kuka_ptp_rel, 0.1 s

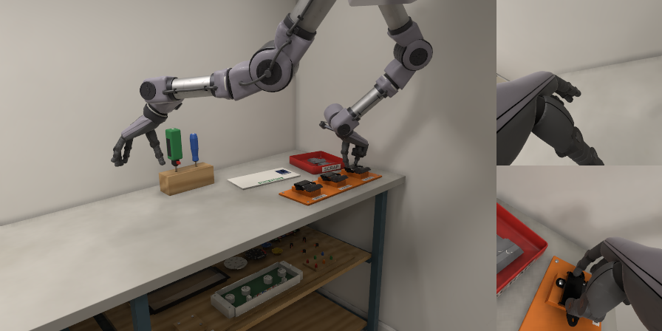R joints -39 20 86 -4 -77 150, 17 -501 854, 1 -2 -100, -75 -66 1, 23, tips 14 21 124, 23 73 125, 5 45 63, -12 43 56, -28 40 51. L joints 29 -15 55 160 49 -169, 623 5 996, 0 0 -100, -100 0 0, 96, tips 15 12 123, 26 -105 124, 5 -106 125, -16 -106 122, -40 -102 103. Torso joints 788. Base. Camera 114 1005 1298, 19 -94 -29, -98 -19 -3

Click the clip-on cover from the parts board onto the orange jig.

R: GRIP(31.1)
R: SET_thumb({thumb_x 0.0, thumb_y -10.0, thumb_z 0.1})
R: SET_index({index_x 1.0, index_y 10.0, index_z 1.0})
R: SET_middle({middle_x 0.0, middle_y 1.0, middle_z 2.0})
R: SET_ring({ring_x 0.0, ring_y -2.0, ring_z 3.1})
R: SET_little({little_x 1.0, little_y -1.0, little_z 3.1})
